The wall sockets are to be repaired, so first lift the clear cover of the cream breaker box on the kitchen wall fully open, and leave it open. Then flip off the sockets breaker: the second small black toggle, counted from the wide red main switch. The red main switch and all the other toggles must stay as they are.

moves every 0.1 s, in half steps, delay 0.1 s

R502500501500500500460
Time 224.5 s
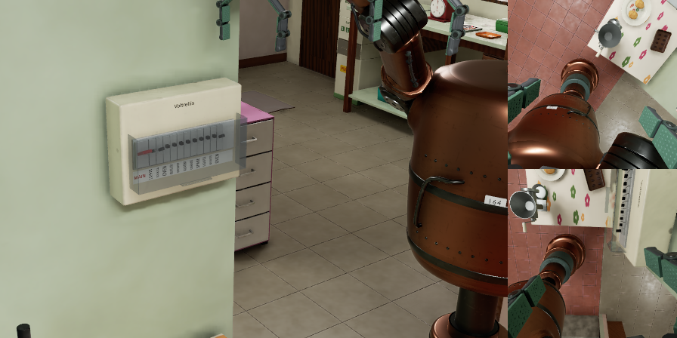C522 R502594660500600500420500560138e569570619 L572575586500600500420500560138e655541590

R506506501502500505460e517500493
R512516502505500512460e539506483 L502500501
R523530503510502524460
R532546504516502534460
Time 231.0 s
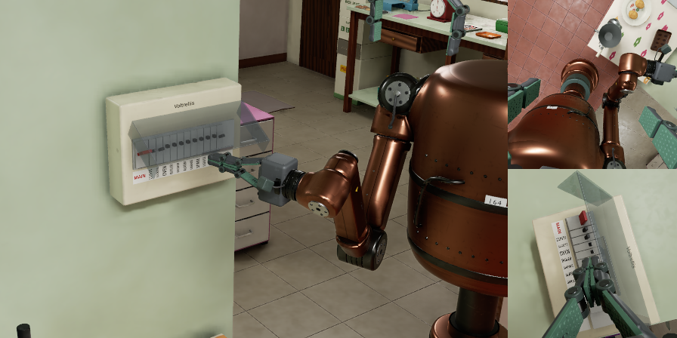C522 R485650635415495553504400498000e571715658 L572575586500600500420500560138e655541590

R493406512e456464456
R491422516
R491438516
R493454512
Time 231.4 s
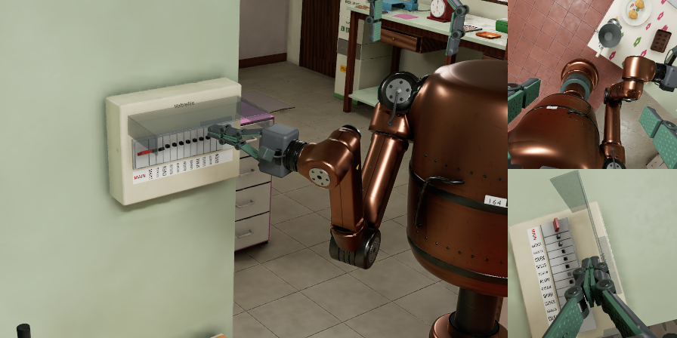C522 R484635636415495553504400498000e565709650 L572575586500600500420500560138e655541590

R494468511
R496480507
hold
hold
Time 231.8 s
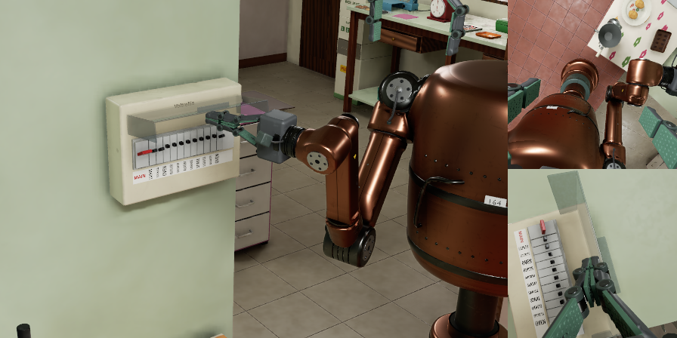C522 R483629638415495553504400498000e562707648 L572575586500600500420500560138e655541590

hold
R497506501
R493520501502496501500
R475540505502492501500
R454560509500490500500
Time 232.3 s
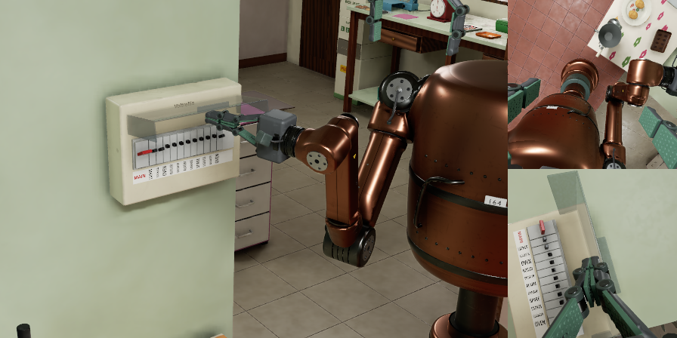C522 R483629638415495552505400498000e562707648 L572575586500600500420500560138e655541590

R431560515500488500500
R413554518500486500500e476520565
R408540523500486500500e468514562
R412528527500486500500e464508558
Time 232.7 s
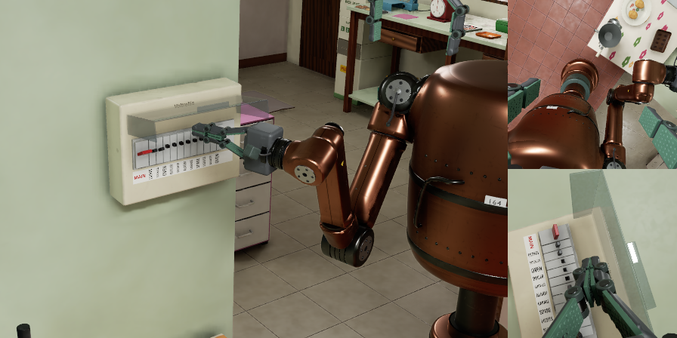C522 R474638640412494548505400497000e562711656 L572575586500600500420500560138e655541590

R425522530500488500500e469504549
R436516529500490500500
R452516526
R465518522
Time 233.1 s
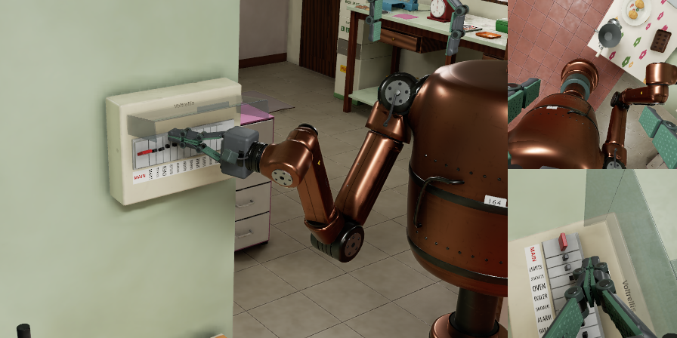C522 R462642643410494543505400498000e557712664 L572575586500600500420500560138e655541590

R479522514
R488524509
R495528504
R499530502
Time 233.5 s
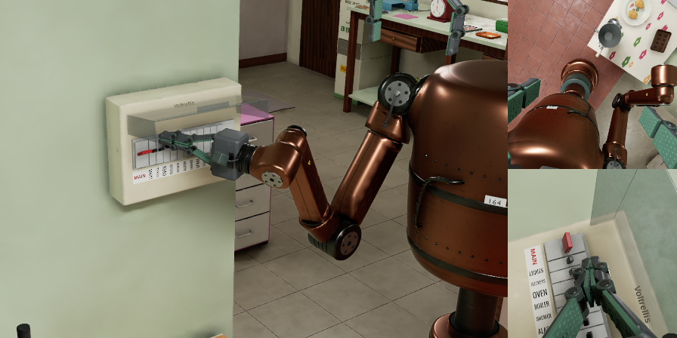C522 R457645646409494541505400498000e556713668 L572575586500600500420500560138e655541590

R502532501
R503532499
R500538500499500497500
R500544500e515510515
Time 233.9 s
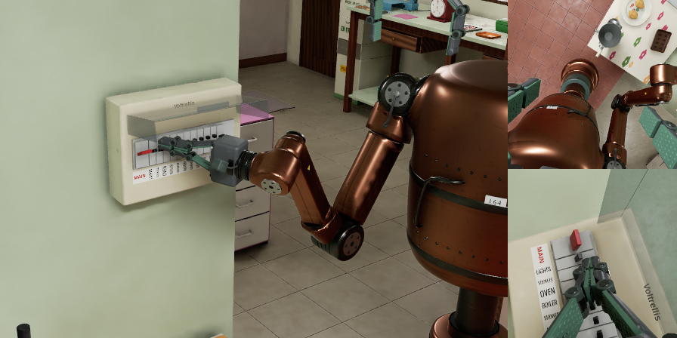C522 R457648647409493540507400498000e558715670 L572575586500600500420500560138e655541590

R497540505
R499528502
R499528502
L498500499
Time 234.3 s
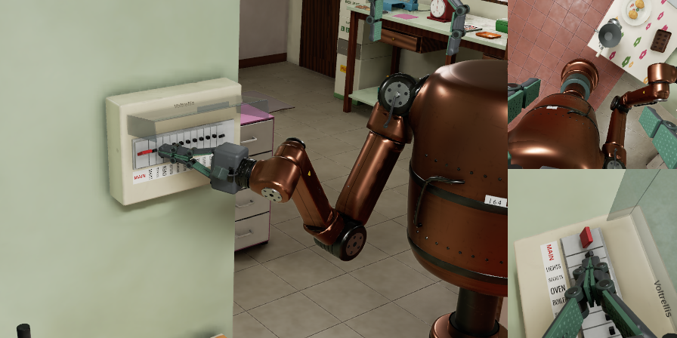C522 R457652646409493540507400498000e560716672 L573575587500600500420500560138e655541590

hold
hold
hold
hold
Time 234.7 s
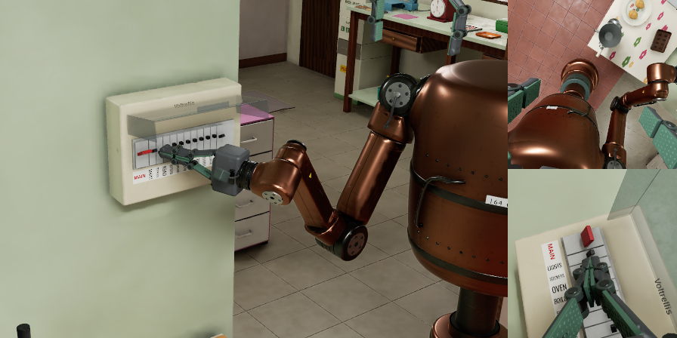C522 R457653646409492540508400497000e560716673 L573575586500600500420500560138e655541590

R498516499
R506510494
R518504483
R533498468
R550498454
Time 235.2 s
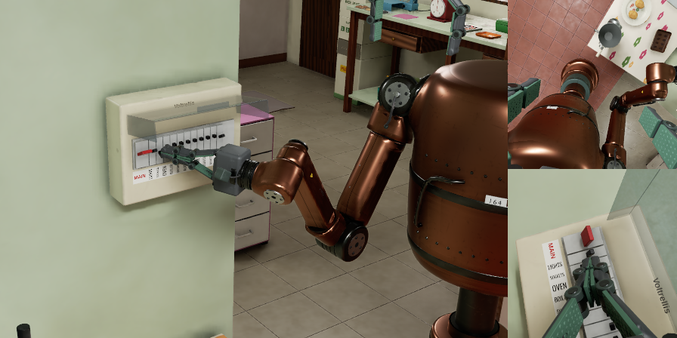C522 R459653646409493541506400497000e561716672 L572575587500600500420500560138e655541590

R565490447498500499540e528498461
R578496440500500500540e537500461
R585502435500500500540e543502462
R590510431500500500540e552502460
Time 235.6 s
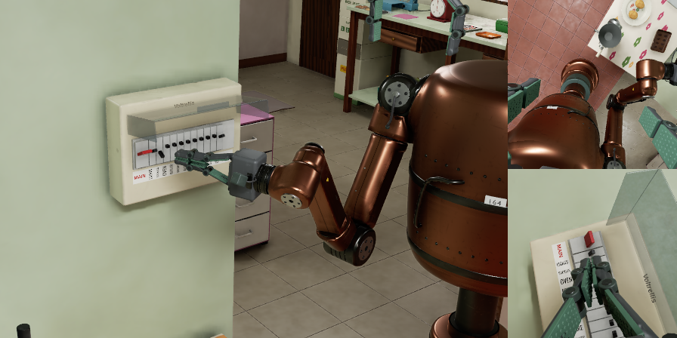C522 R468653637409495540505400498007e565716666 L572575586500600500420500560138e655541590

R592512427500500500540e553500461
R587514431500500500540
R579512438500500500540
R562510454500502500540
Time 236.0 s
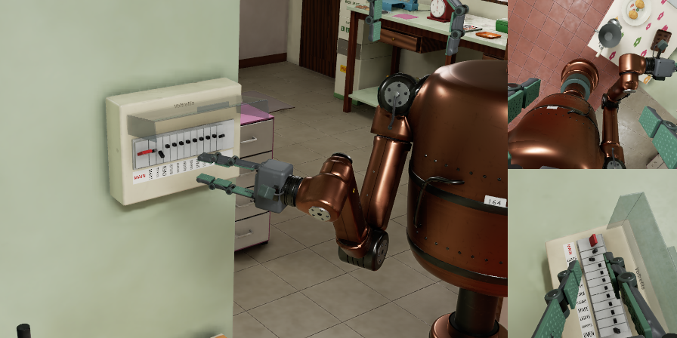C522 R482655626409495540505400498041e573717661 L572575586500600500420500560138e655541590

R542506468500502500540
R524504481500502500540
R512502491500500500540
R504500497500500500540
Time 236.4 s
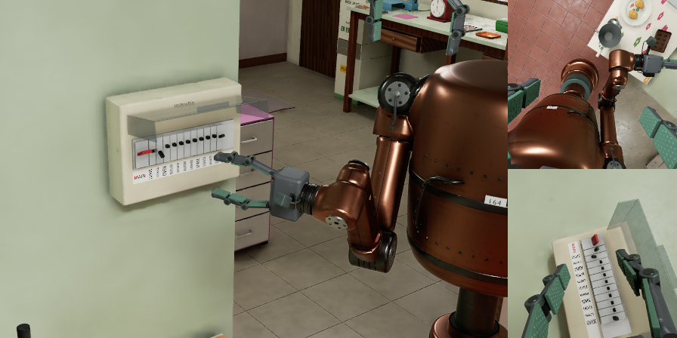C522 R488656621409495541505400498077e578716657 L572575586500600500420500560138e655541590

R503500499500500500540
R502500501500500500540
R500500500500500500538
hold
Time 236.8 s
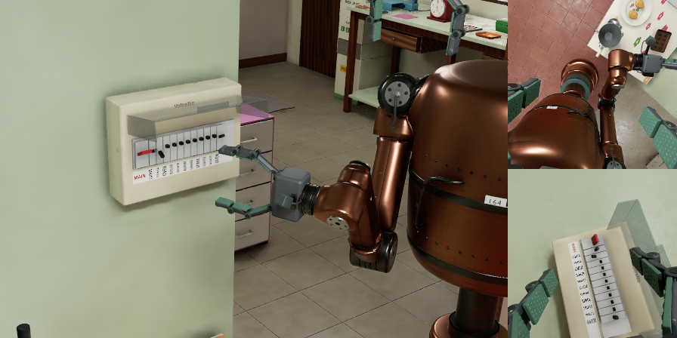C522 R489656621409495541505400498113e579716657 L572575586500600500420500560138e655541590

hold
hold
hold
hold
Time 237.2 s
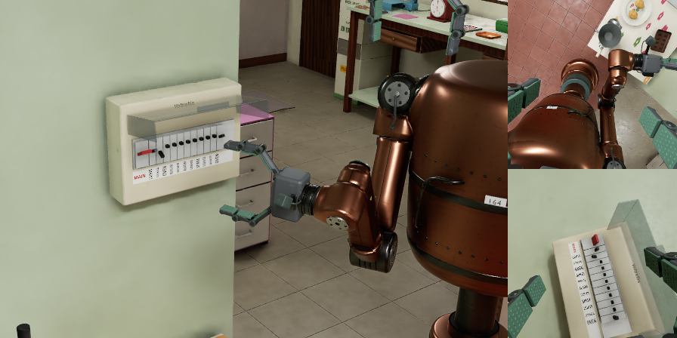C522 R489656621409495541505400498138e579716657 L572575586500600500420500560138e655541590

hold
hold
hold
hold
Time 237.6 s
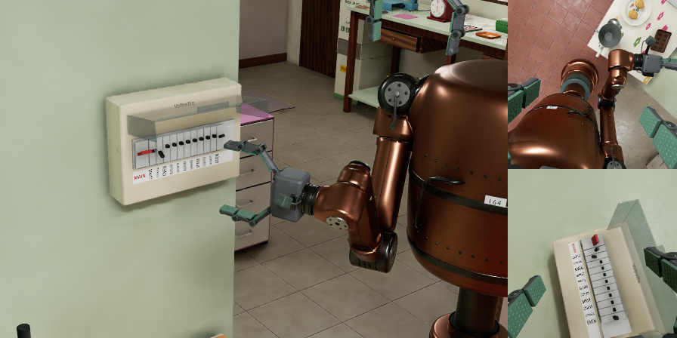C522 R489656621409495541505400498138e579716657 L572575586500600500420500560138e655541590

hold
hold
hold
hold
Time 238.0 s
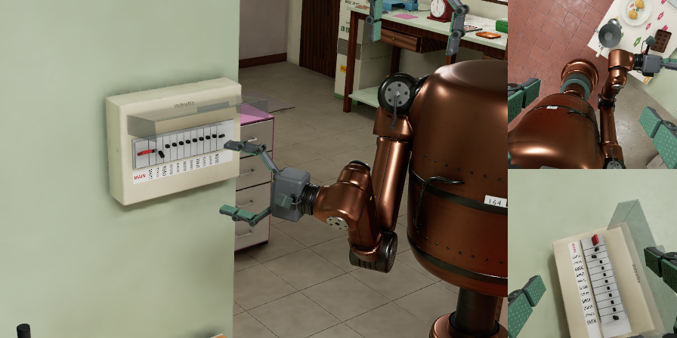C522 R489656621409495541505400498138e579716657 L572575586500600500420500560138e655541590

done
